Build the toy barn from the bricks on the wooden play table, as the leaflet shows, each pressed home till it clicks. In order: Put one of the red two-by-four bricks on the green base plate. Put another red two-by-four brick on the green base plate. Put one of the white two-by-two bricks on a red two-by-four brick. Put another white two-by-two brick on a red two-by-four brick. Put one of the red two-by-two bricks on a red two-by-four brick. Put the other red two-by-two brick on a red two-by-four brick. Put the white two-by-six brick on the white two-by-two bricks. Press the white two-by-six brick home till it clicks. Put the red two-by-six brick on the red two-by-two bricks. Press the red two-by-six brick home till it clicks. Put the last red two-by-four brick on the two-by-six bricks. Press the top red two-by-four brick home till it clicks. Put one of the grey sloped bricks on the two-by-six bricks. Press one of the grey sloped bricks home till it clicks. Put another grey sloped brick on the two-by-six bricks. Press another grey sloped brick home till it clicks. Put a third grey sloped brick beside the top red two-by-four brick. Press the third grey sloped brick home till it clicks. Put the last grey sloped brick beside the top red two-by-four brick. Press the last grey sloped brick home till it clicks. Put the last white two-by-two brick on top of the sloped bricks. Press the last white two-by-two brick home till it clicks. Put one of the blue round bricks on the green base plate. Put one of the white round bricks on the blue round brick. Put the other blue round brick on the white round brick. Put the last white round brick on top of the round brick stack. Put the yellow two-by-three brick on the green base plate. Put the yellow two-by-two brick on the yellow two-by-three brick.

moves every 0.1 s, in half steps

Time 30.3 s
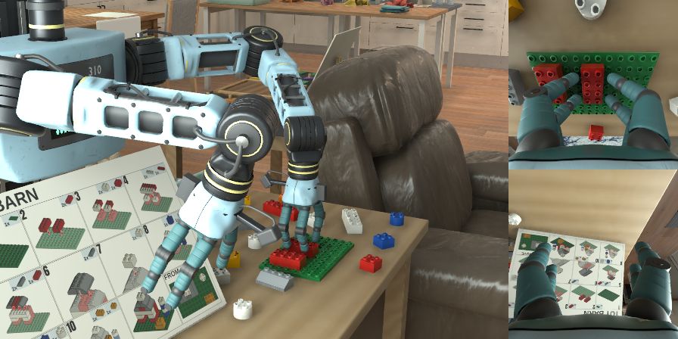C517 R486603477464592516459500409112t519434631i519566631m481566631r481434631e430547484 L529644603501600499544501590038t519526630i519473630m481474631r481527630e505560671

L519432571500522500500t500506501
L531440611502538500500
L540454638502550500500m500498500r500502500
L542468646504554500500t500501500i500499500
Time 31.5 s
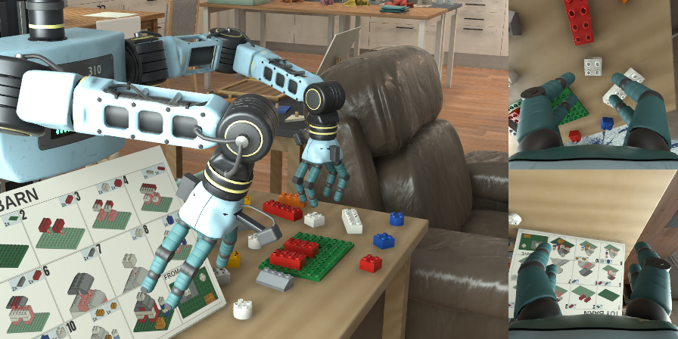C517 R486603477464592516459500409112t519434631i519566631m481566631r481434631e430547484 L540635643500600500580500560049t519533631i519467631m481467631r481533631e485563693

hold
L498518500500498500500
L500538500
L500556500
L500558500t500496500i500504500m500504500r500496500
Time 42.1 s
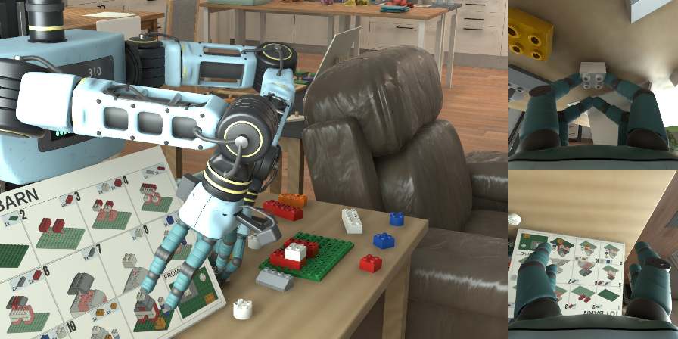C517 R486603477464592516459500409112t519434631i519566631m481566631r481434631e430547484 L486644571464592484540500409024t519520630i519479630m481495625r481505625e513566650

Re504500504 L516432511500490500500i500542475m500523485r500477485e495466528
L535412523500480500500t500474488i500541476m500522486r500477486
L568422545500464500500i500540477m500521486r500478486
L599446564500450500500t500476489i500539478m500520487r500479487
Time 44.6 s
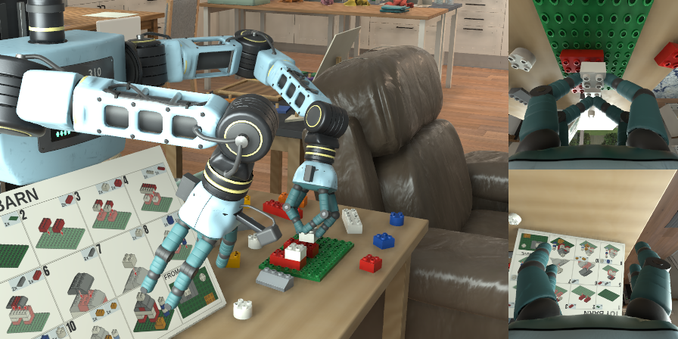C517 R486603477464592516459500409112t519434631i519566631m481566631r481434631e430547484 L531636598483592465590500457025t519520630i519479631m481495626r481505626e500563679

L496502500502504506500
L496506498504504508500
L498506498i500535482m500516490r500484490
L498506498
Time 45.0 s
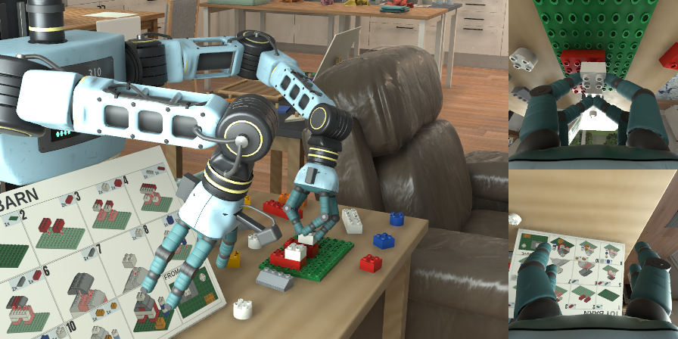C517 R486603477464592516459500409112t519434631i519566631m481566631r481434631e430547484 L531637598479592466589504455025t519520630i519479631m481495626r481505626e501563677

L498506500
L496506500
L498506500
L498506500
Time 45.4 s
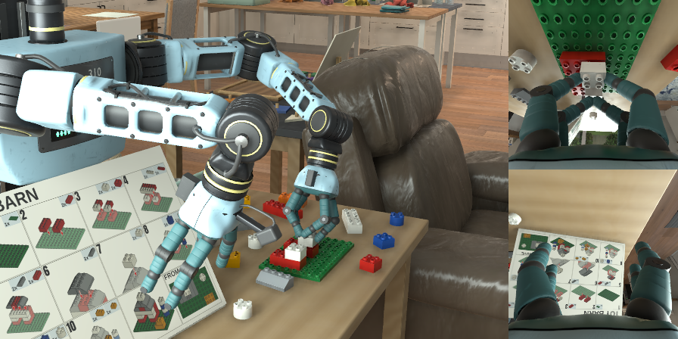C517 R486603477464592516459500409112t519434631i519566631m481566631r481434631e430547484 L531638598479592467589504455025t519520630i519479631m481495626r481505626e501563677

L498508500
L498510500
L498514500
L498516500
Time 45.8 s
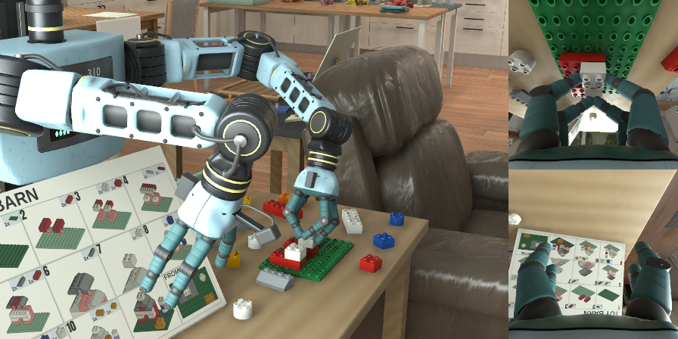C517 R486602477465592516459500409112t519434631i519566631m481566631r481434631e430547484 L530639597479592467589504455025t519520630i519479631m481495626r481505626e502564676

L498520502
L498514502
L498506500
L498502500
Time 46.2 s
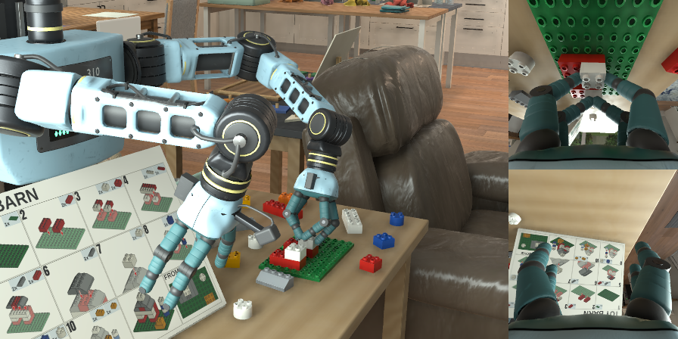C517 R485603477465592516459501409112t519434631i519566631m481566631r481434631e430547484 L531640598480592467589504455025t518520630i519479631m481495626r481505626e502564676

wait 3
Lt500483494i500530486m500514492r500486492
Lt500493498i500512496m500505497r500495497
Lt500501500i500499500m500499500r500501500
Lt500503500i500497500m500497500r500503500
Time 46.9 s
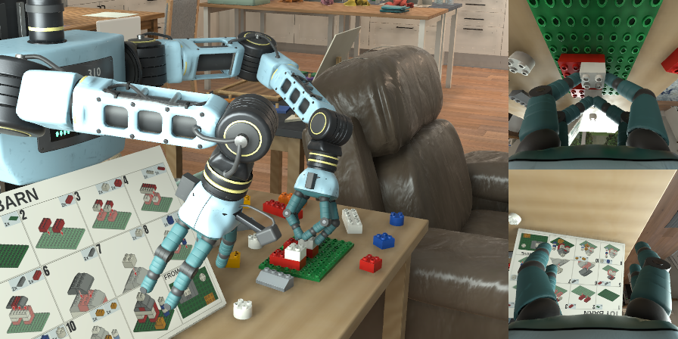C517 R486603477464592516459500409112t519434631i519566631m481566631r481434631e430547484 L531640597479592467589504455027t518521630i519478631m481494626r481506626e502564676

Lt500505500i500496500m500496500r500504500
Lt500508501i500493500m500486503r500514503
Lt500506501m500484504r500516504
Lt500502501i500498500m500485504r500515504
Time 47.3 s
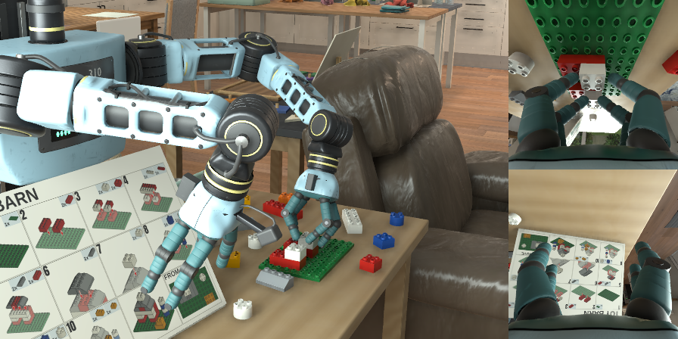C517 R486603477464592516459500409112t519434631i519566631m481566631r481434631e430547484 L531640597479592467589504455041t518528631i519472631m481483628r481517629e502564676

L498496500m500490502r500510502
L498482500m500494501r500506501
L500464500500498500500t500504500i500496500m500492501r500508501
L512448499502484498500t500505500m500493501
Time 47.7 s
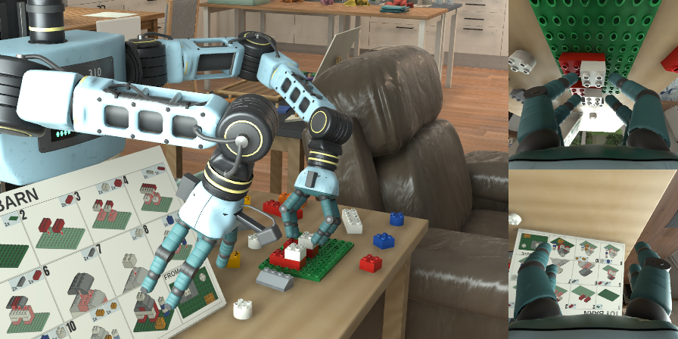C517 R486603477464592516459500409112t519434631i519566631m481566631r481434631e430547484 L531638598479592467589504455042t518529631i519471631m481472631r481528631e501564677

L524442497504464498500e494482506
L532454495506442496500r500503500e494482506
L532472495508426496500e496484504
L530488495510418496500
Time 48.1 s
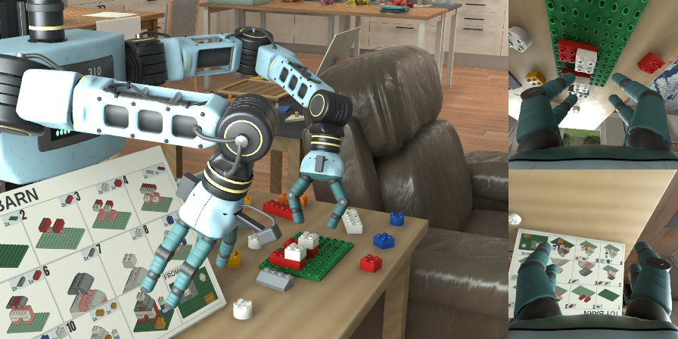C517 R486603477464592516459500409112t519434631i519566631m481566631r481434631e430547484 L536630597490593465598503482049t518533631i519468631m481468631r481533631e500561679

L528494495512414499500
L526496495512412501500
L526498495512412503500
L528498493512410503500
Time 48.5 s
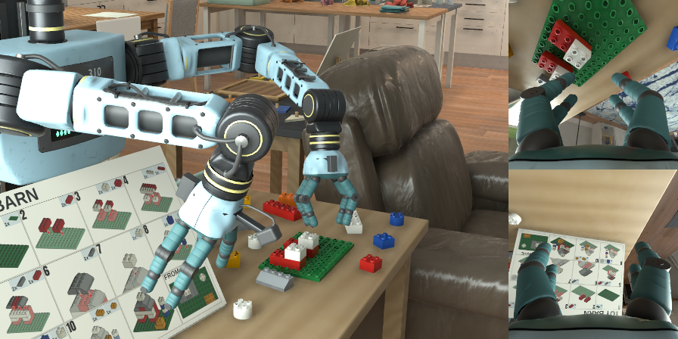C517 R486603477464592516459500409112t519434631i519566631m481566631r481434631e430547484 L541630597506596471595503531049t518533631i519467631m481467631r481533631e501560678

L530498493510410504500
L530498493510410504500e526484457
L528498495510412506500
L530496495508412508500
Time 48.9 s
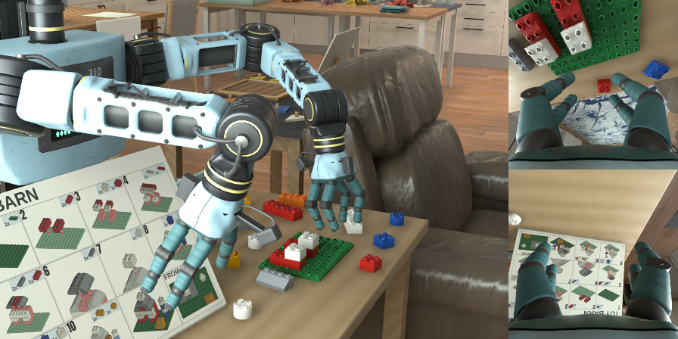C517 R486603477464592516459500409112t519434631i519566631m481566631r481434631e430547484 L547630596515597483567503574049t518533631i519467631m481467631r481533631e505558672

L528498495508412508500
L530498493506412510500
L530498493506412510500
L530498493504412510500e520496449
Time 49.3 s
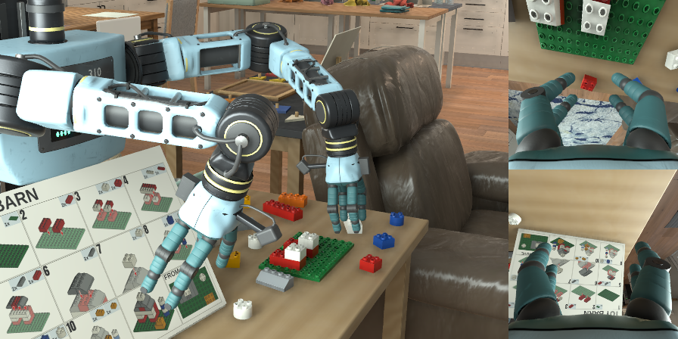C517 R486603477464592516459500409112t519434631i519566631m481566631r481434631e430547484 L552630595514599495522502598049t518533631i519467631m481467631r481533631e509557664

L530496495502412510500e518492449
L530498495500412510500
L530498497498412510500
L530498497498412510500
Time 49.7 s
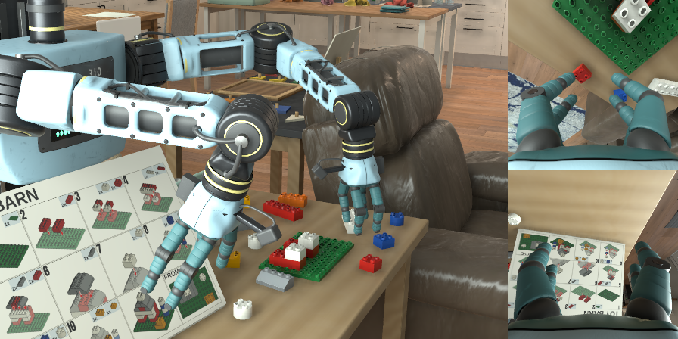C517 R486603477464592516459500409112t519434631i519566631m481566631r481434631e430547484 L557630595509600501477501597049t518533631i519467631m481467631r481533631e511556656

L530498497496412510500
L534506497496416510500
L534514497494424508500
L524522497496446504500e507512466
